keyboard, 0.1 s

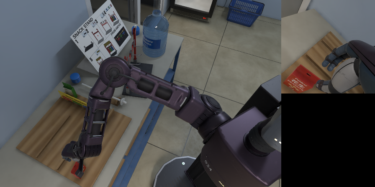R -262 800 233, -2 100 -4, -95 -1 31, 26, tips 13 21 104, 20 59 106, 5 59 105, -8 34 55, -18 33 50. Base. Camera 962, 0 82 57, 100 0 0

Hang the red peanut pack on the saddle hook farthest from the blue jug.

> f3
